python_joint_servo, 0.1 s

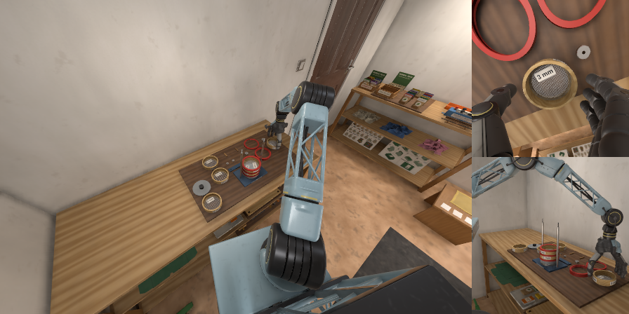R joints 32 59 10 71 -11 51 -9, 800 -378 66, 0 0 -100, 98 -19 0, 130, tips 0 -78 176, 30 75 178, 0 75 178, -30 75 178. Torso joints 514. Head -17 48. Camera 16 180 884, 64 -20 -74, -29 -96 0
arm.servo_j([0.567, 1.022, 0.172, 1.239, -0.190, 0.898, -0.165])
arm.gripper.move(0.130)
arm.move_thumb(0.000, -0.078, 0.176)
arm.move_index(0.030, 0.075, 0.178)
arm.move_middle(0.000, 0.075, 0.178)
arm.move_ring(-0.030, 0.075, 0.178)
torso.move(0.514)
head.move(-0.297, 0.838)

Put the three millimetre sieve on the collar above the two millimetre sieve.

arm.servo_j([0.565, 1.041, 0.168, 1.237, -0.192, 0.881, -0.164])
arm.gripper.move(0.129)
arm.move_thumb(0.000, -0.077, 0.176)
